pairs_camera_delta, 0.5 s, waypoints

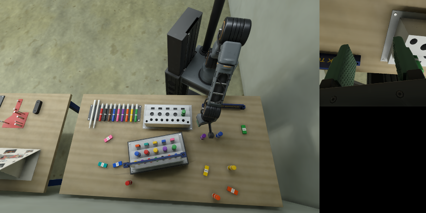R 256 89 939, 6 38 92, -97 25 -5, 55. Base. Camera 1934, -6 -37 -92

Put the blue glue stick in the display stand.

position x=+108 y=+56 z=-2 rotation rx=-0.5 ry=-4.5 rz=-11.6 | base forward=+0 left=+0 turn_left=+0.0
